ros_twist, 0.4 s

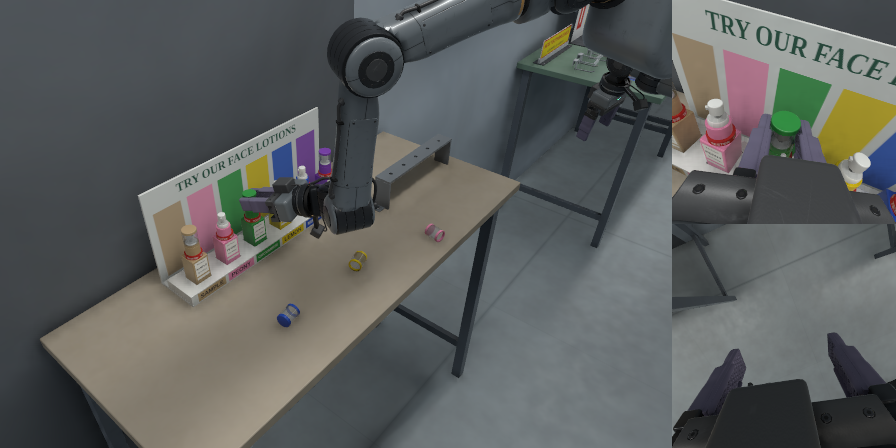R 299 -237 933, 19 -6 -98, 25 -96 11, 94. L 301 717 956, 71 65 -26, 67 -74 0, 29. Base. Camera -647 919 1611, 73 -31 -60, -39 -92 0

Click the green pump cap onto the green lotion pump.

right_twist: {linear: {x: 0.000, y: 0.000, z: 0.000}, angular: {x: 0.00, y: 0.00, z: 0.00}}
right_gripper: {position: 0.094}
left_twist: {linear: {x: 0.000, y: -0.002, z: -0.019}, angular: {x: 0.00, y: 0.00, z: 0.00}}
left_gripper: {position: 0.019}
cmd_vel: {linear: {x: 0.000, y: 0.000}, angular: {z: 0.000}}
